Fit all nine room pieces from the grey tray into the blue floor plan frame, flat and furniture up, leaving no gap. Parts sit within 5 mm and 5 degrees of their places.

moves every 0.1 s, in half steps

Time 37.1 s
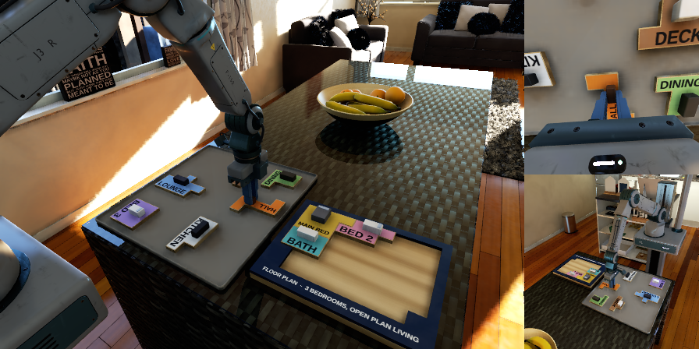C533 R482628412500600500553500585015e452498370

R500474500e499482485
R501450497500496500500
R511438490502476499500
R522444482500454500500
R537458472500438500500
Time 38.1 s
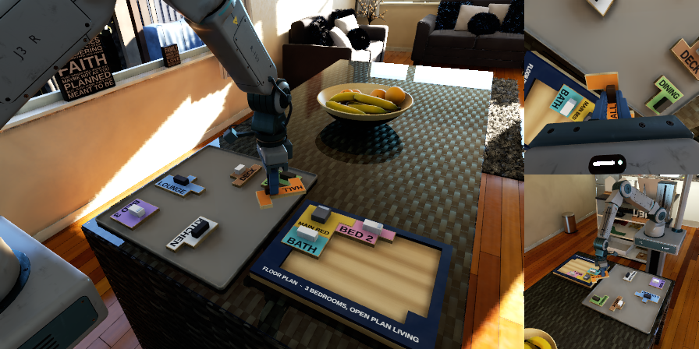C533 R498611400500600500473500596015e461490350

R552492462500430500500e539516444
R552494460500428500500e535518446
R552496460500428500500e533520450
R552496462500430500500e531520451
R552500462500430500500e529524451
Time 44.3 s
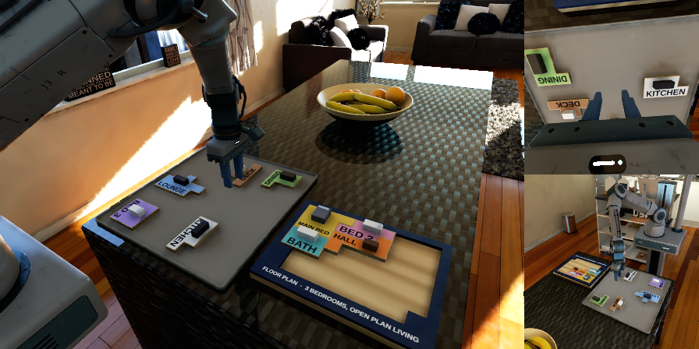C533 R470611413501600500447500415036e470497343

R402500563
R404502562
R403504561e467508564
R403508561
R403514561
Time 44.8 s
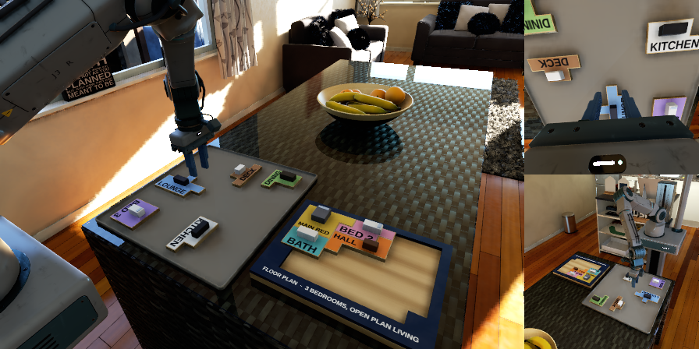C533 R445613429500600500447500415036e460498361

R408520558
R418528551
R440532537
R466530522e489528530
R487522509
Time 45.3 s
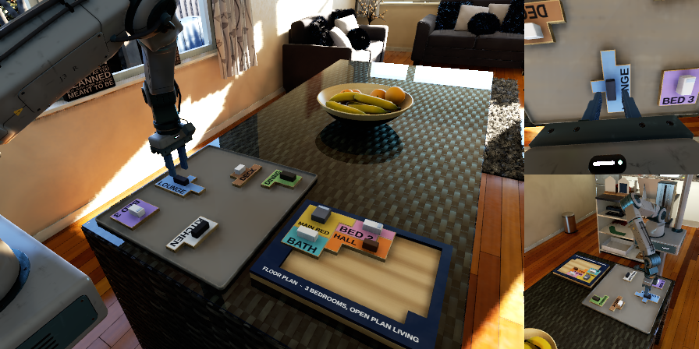C533 R429620439500600500447500415036e452504375

hold
hold
hold
R502500499
hold
R500502500
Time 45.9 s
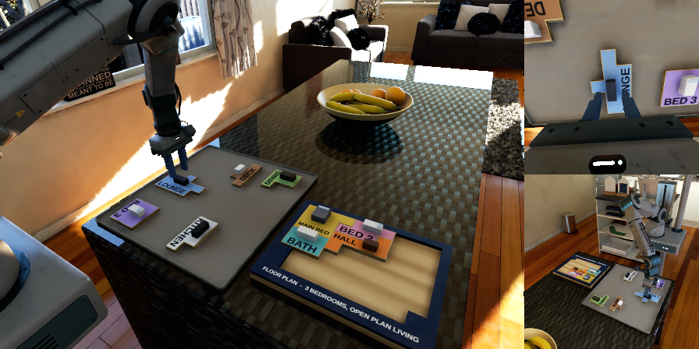C533 R429621439500600500447500415036e452505376

R498512501
R498524501
R498534501
R500534500
R500524500
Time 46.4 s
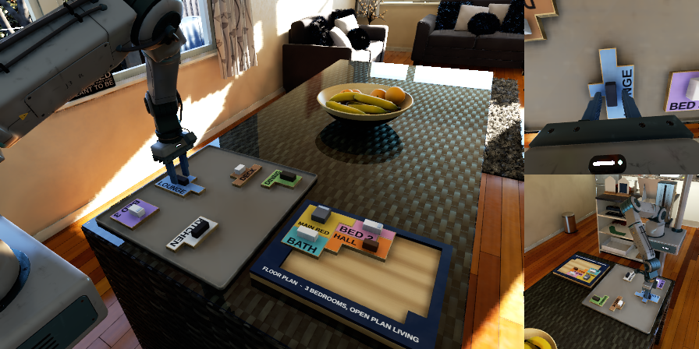C533 R429627439500600500447500415036e452509378

R500510500
hold
hold
R500500500500500500464
hold
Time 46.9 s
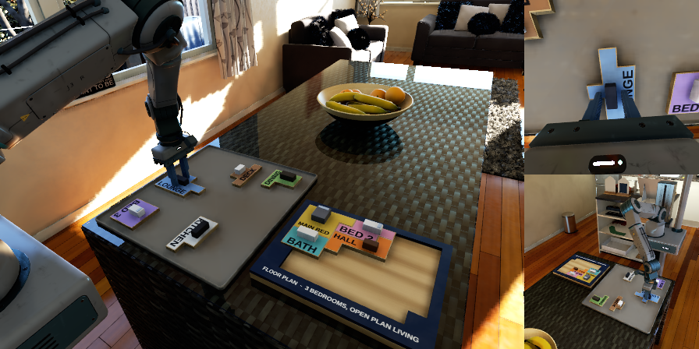C533 R429628439500600500447500415021e452510378

hold
hold
R502496499
R502476499
R504452495
R520434478
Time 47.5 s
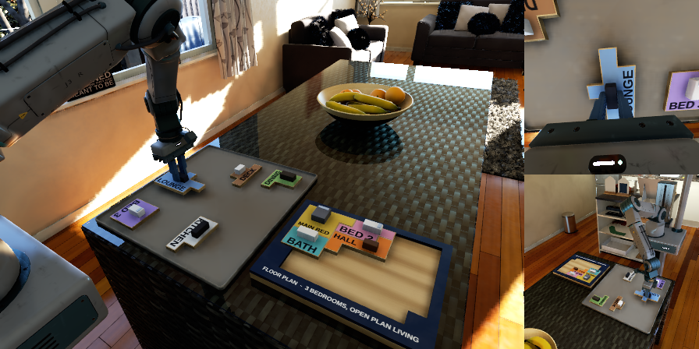C533 R430623439500600500447500415019e452506377

R542430459
R566444440e538454425
R577464427
R585482421
R585486421
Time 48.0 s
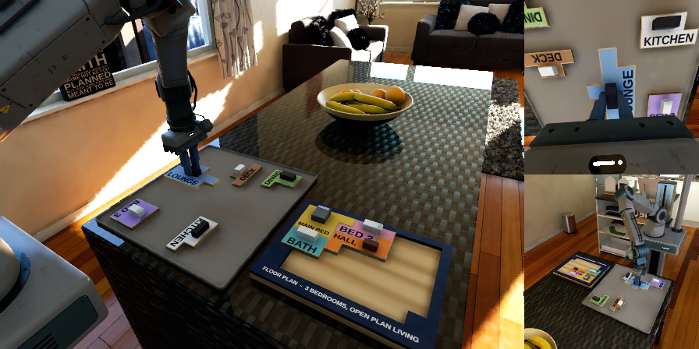C533 R446611424500600501447501415019e460495359

R587492420
R586496418e535488419
R586498418
R585500421
R585500421
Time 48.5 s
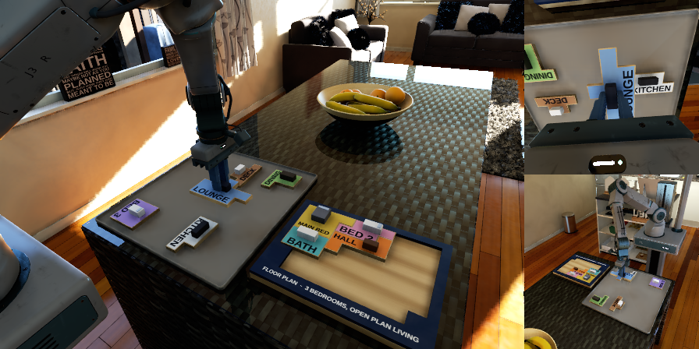C533 R468610403500600500447500415019e468491339

R585500421
R586500418e521506422
R587500420
R587500420
R587498420
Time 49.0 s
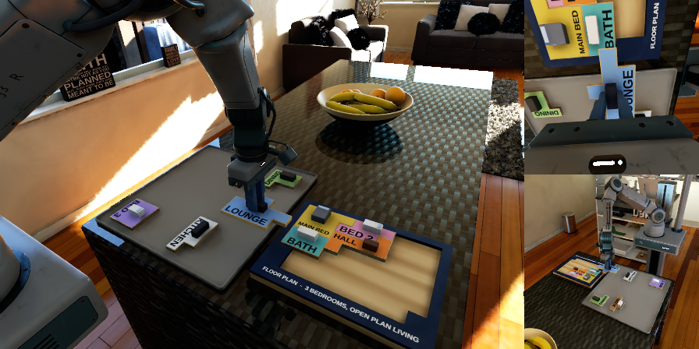C533 R490610383500600500447500415019e473492320

R584500419
R587502420e515522432
R585508421
R583514422
R571528432
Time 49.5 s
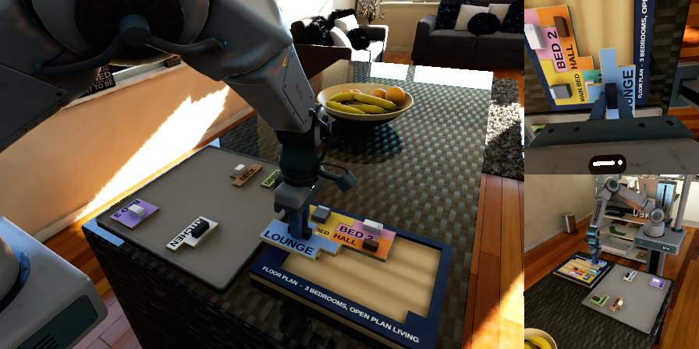C533 R511612362500600500447500415019e476498303

R555540449
R530542471
R511534490
R501518502
hold
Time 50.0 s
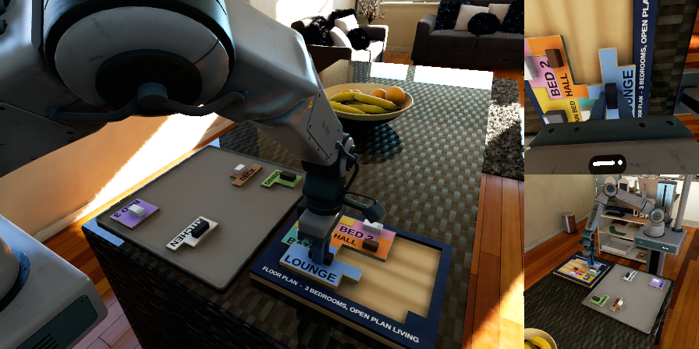C533 R519620355500600500447500415019e479505301

R500500500
hold
hold
R499502498
R499504498501500502500
R499508498
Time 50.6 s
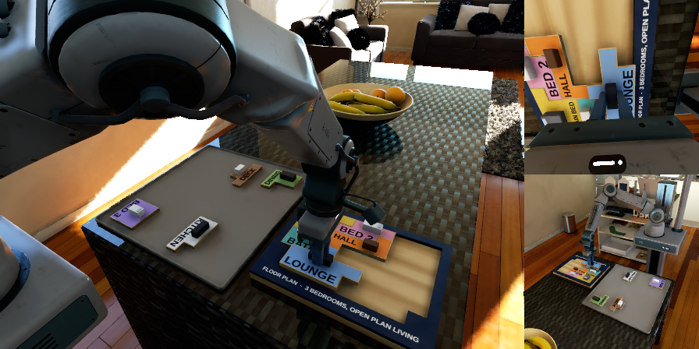C533 R519621355500600500447500415019e479505301

R500510500
R498512501
R499510503
R497508504
R496504505
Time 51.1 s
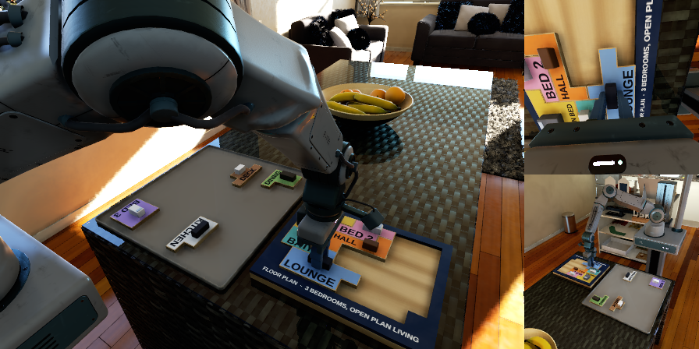C533 R519624356500600500447500415019e480507301

R496504502
R498504501
hold
hold
hold
R500502500500500500511
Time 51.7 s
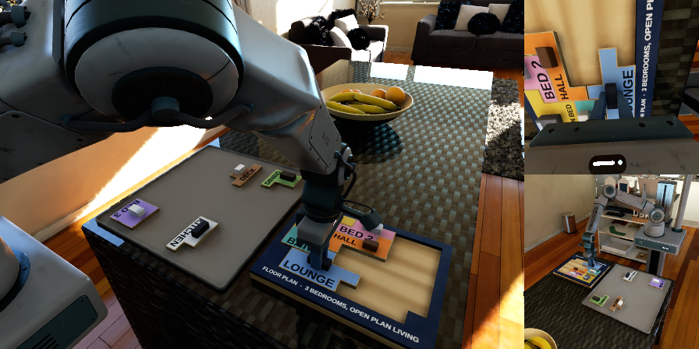C533 R518624356500600500447500415019e480507302

hold
hold
hold
R500486500e497496490
R500464500e490482485
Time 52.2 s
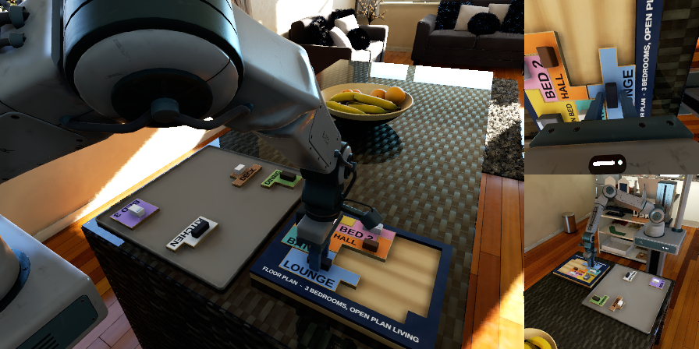C533 R518623356500600500447500415030e480507301

R492448515500508500508
R478446540500524500500
R467456568500534500500
R462470580500540500500
R458484584500540500500
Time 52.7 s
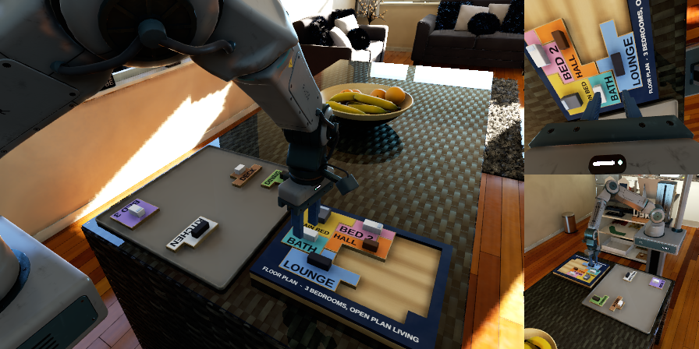C533 R512612369500600501428501431038e477498309

R457492587500540500500
R457494587500540500500e492494569
R457496587500540500500
R457500587500540500500
R458500589500542500500
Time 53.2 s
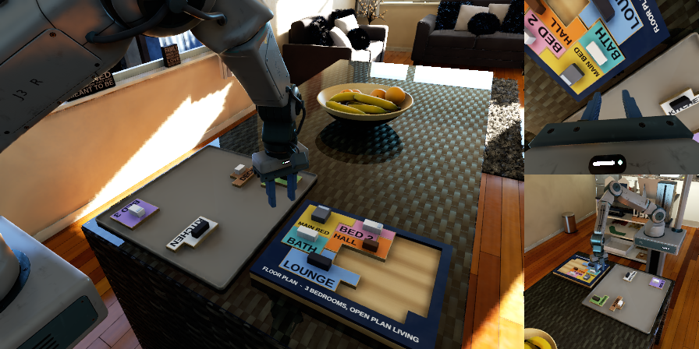C533 R501611392500600500408501460038e474496327

R458500589500542500500
R457500587500540500500
R457500587500540500500
R457500587500540500500
R457500587500540500500e478516567
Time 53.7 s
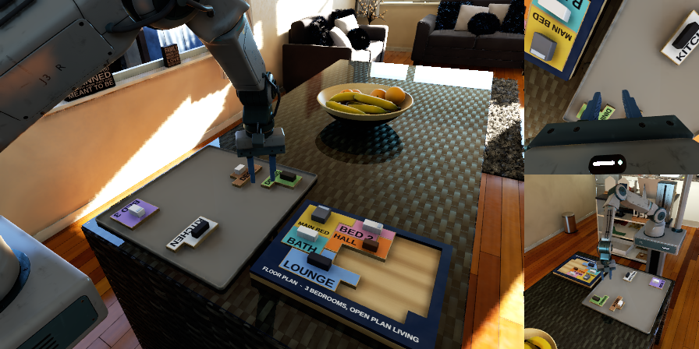C533 R490611414501600500400501495038e468497347

R457502587500540500500
R457504587502540499500
R457506587502540499500
R457510587500540500500
R459514586500540500500
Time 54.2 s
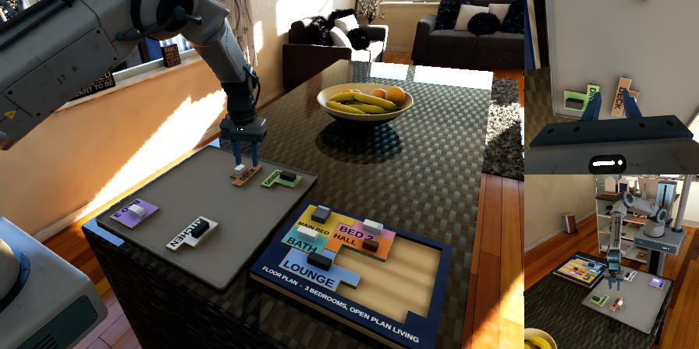C533 R479613436500600500405500531038e461503365

R460522581500540500500
R464526575500536500500
R474530556500528500500
R486528530502518499500
R496520509502510499500
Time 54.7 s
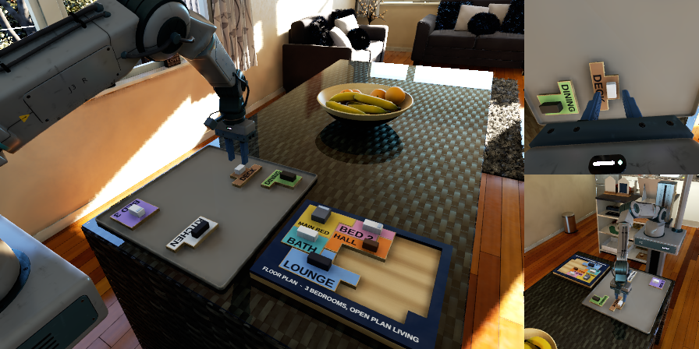C533 R472620450501600500416501554038e453513378

R499508503
hold
R500500500
hold
hold
R503512501500498500500
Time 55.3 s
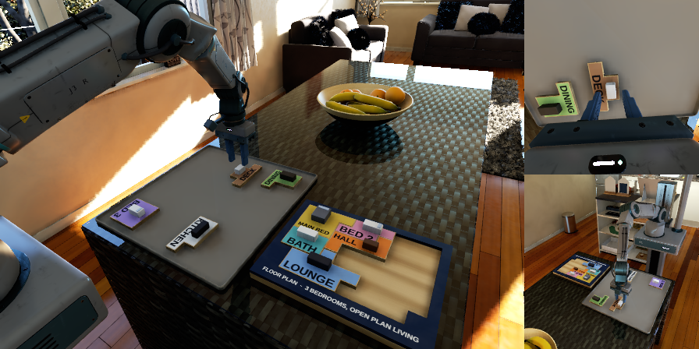C533 R472620451501600500416500554038e453514379

R504526503
R503536501500498500500e509530504
R500534500
R502522499
hold
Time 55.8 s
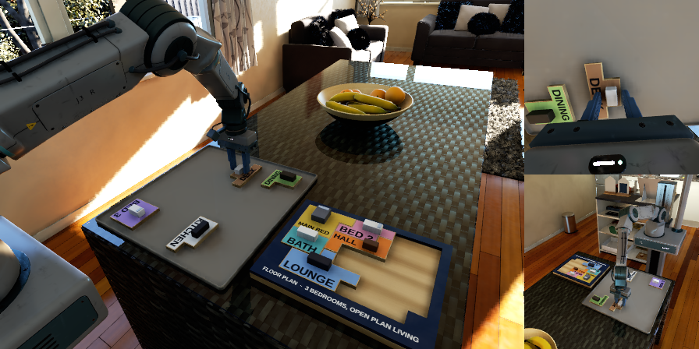C533 R473628451501600500415500553038e454519380

hold
R500500500500500500462
hold
hold
hold
R500496500
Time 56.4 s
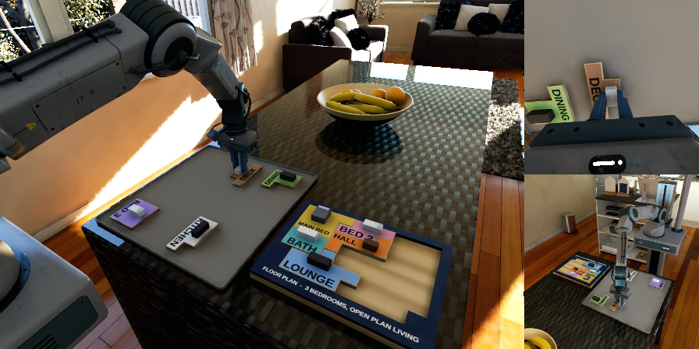C533 R473628451501600500415500553019e454519380

R500478500
R503454496500502500500
R513434478500512500500
R527430452500524500500
R546444427500532500500
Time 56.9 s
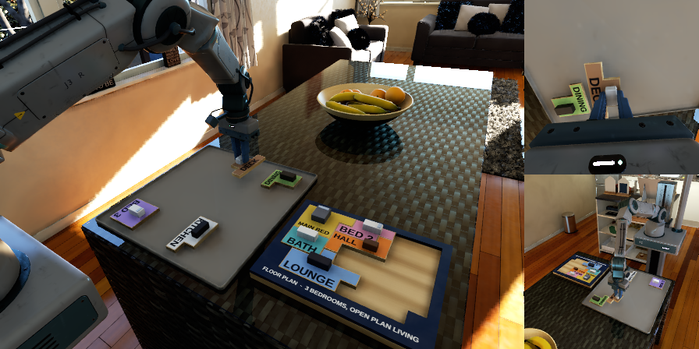C533 R476615445501600501422500562019e455509375

R556464411501536502500
R561480404499538503500
R560486402498538501500e526462437
R560492402500538500500
R560496402500540500500
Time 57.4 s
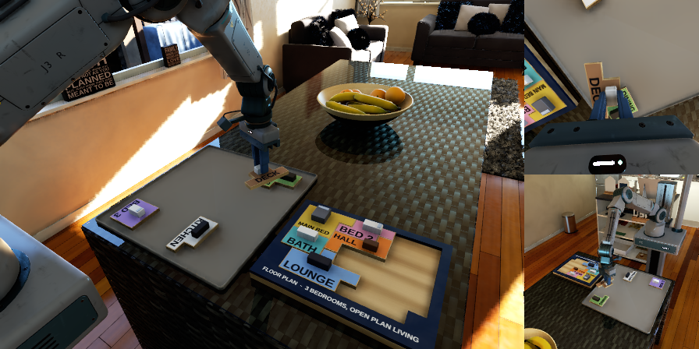C533 R492610420500600501446499584019e461497359

R562498401498540501500
R561498404498538501500
R560500402500538500500
R560498402500538500500
R560500402499538498500e517492446
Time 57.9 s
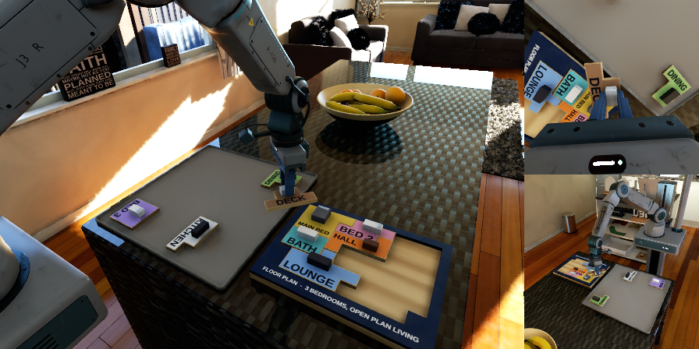C533 R507610395500600500478500598019e465492346

R561500404499538498500
R561500404500538500500
R561498404500538500500
R560500402498538501500
R560500402498538501500
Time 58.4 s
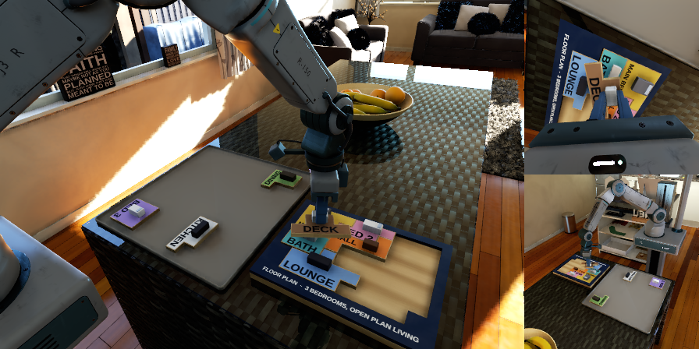C533 R523610370500600500512500599019e469492333

R561502404500540500500
R561502404500540500500
R560506402500538500500e522520451
R557514406500536500500e523526452
R551530420499532498500e525536465
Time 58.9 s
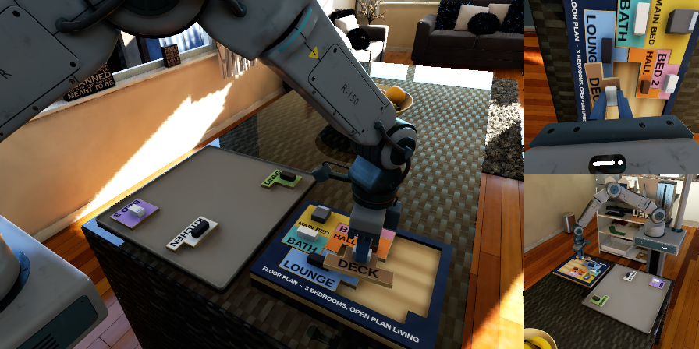C533 R538612346500600500544500590019e475496322

R537542441499528498500
R521542467
R508532489500506500500
R500518500
hold
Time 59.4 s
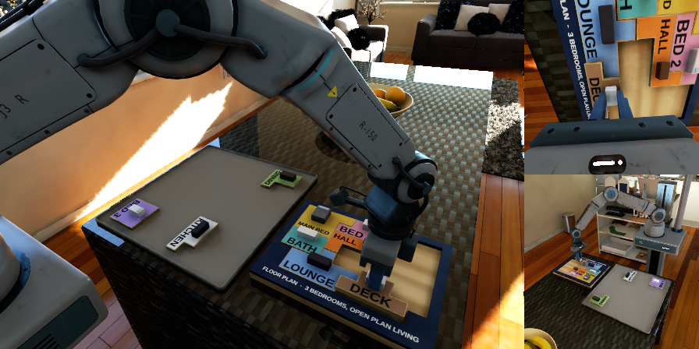C533 R542620340500600500553500585019e479504319

hold
hold
R502502499
R504504498
R502504499499500498500
R500504500
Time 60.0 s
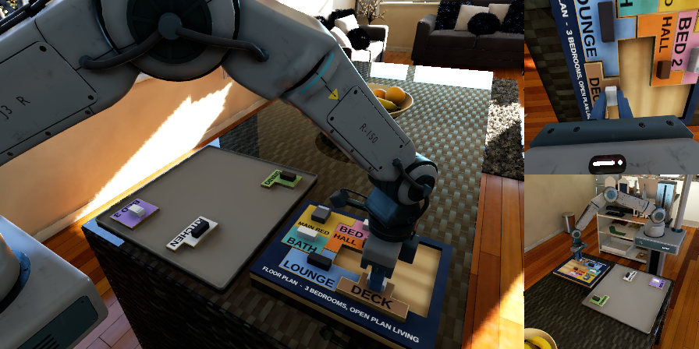C533 R542621340501600499553500585019e479504319

R498504501
R500508500
R500510500
R500510500
hold
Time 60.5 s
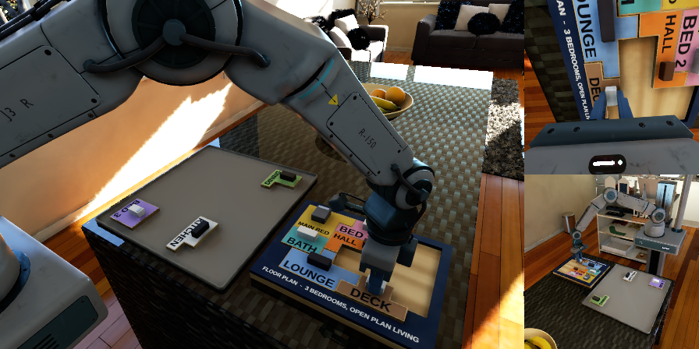C533 R542623340501600499553500585019e479505319

hold
hold
R497502504
hold
R496504502
R498504501503500501500
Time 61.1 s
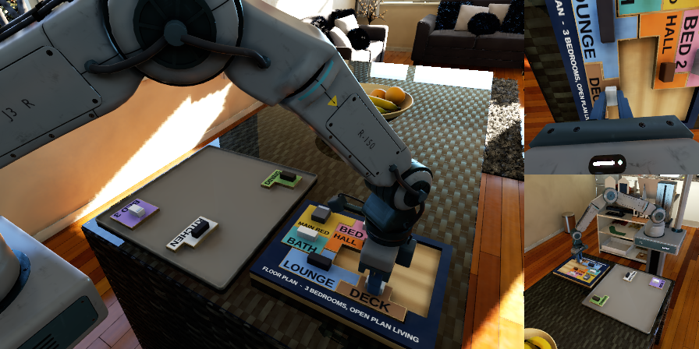C533 R542624340501600499553500585019e479505320

R500504500
hold
hold
R500502500500500500511
hold
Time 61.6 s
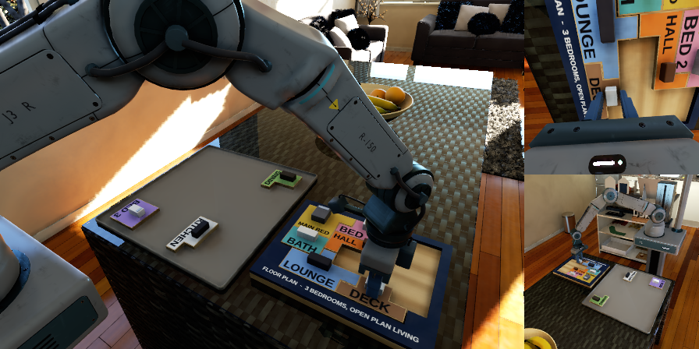C533 R542624340500600500553500585030e480506319

hold
hold
R499486498
R500464500
R486448507500492500504
R461448520500476500500
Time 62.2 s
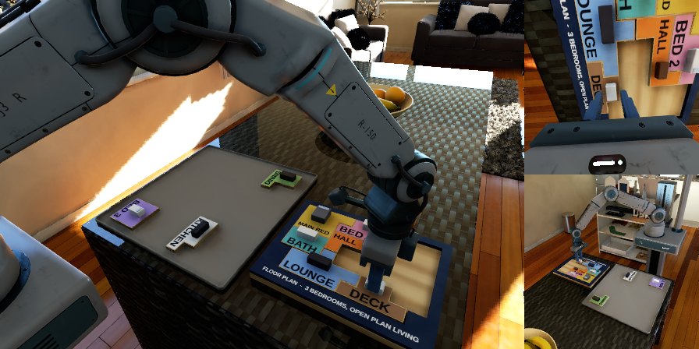C533 R541618340501600500552499586034e478502319

R437458530500464500500
R423470539500460500500
R418484542498460501500
R418490542498460501500e471460510
R418494542500460500500
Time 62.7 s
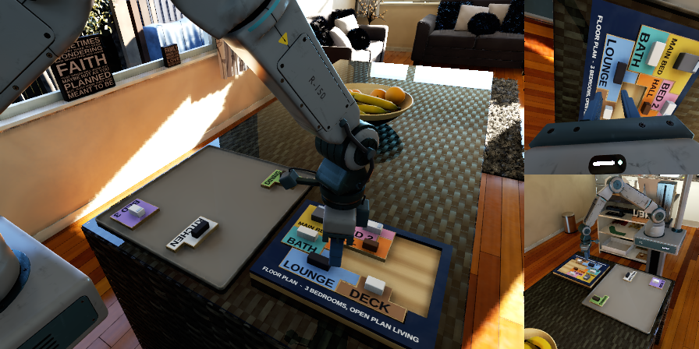C533 R523612350501600500520500598034e470488321

R417496540501460502500
R416500543501460502500
R416500543500460500500
R418500542500460500500
R418498542500460500500
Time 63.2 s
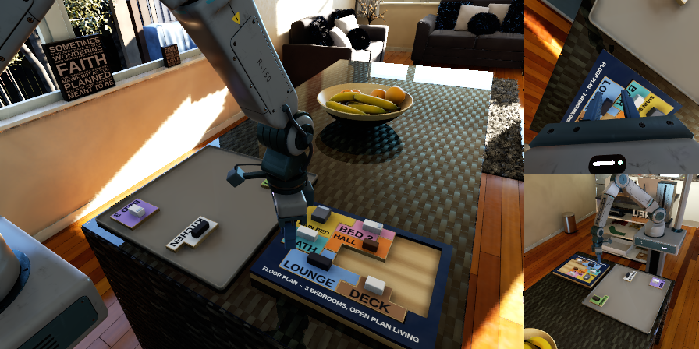C533 R501611360501600500485500599034e463481326

R418500542498460501500
R417500540498460501500
R416502543501460502500e480486526
R418502542501462502500e481488528
R418506542500460500500e480492535
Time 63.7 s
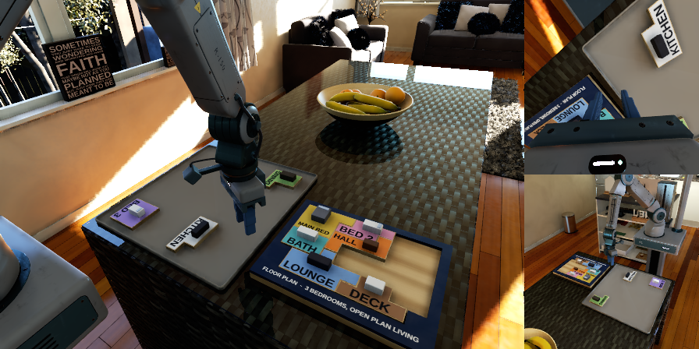C533 R480611371500600500452500587034e456476334

R418508542498460501500e476494541
R418512542500460500500e476498546
R420516541500460500500e476500550
R422522537500462500500e478506554
R431528533499466503500e480512557
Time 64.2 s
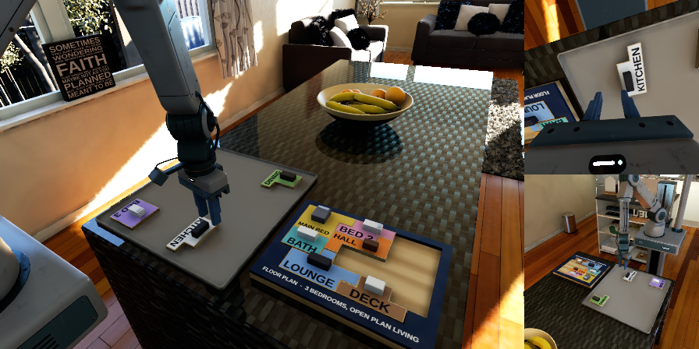C533 R460615382501600500424501565034e450476347

R450530525501472502500e485516550
R471528515500482500500e494518537
R489520505500490500500e499514521
R498508501e502506508
hold
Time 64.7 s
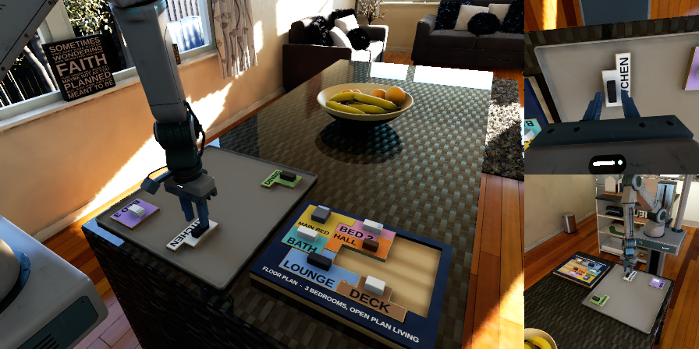C533 R452621385500600500415500553034e448479355

hold
hold
R501512502
R499526503500502500500
R499534503
